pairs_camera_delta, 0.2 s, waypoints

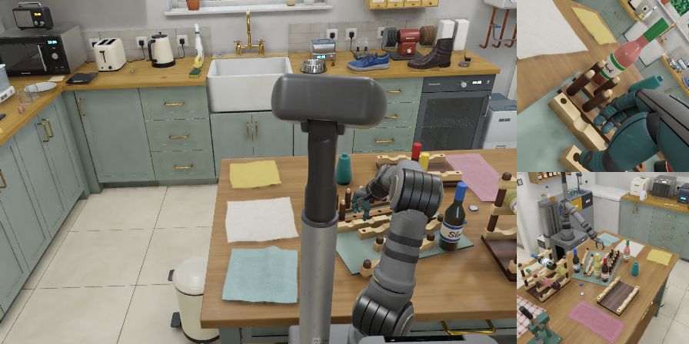R 320 130 1316, 4 86 51, -28 -48 83, 33, tips 13 17 104, 20 62 105, 5 62 105. Base. Camera 908, -4 -86 -51

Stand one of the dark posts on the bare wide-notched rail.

position x=-43 y=-31 z=+31 rotation rx=+0.6 ry=+5.0 rz=+3.3 thumb thumb_x=-1 thumb_y=+0 thumb_z=+0 index index_x=+0 index_y=+0 index_z=+0 middle middle_x=+0 middle_y=+0 middle_z=+0 | base forward=+0 left=+0 turn_left=+0.0
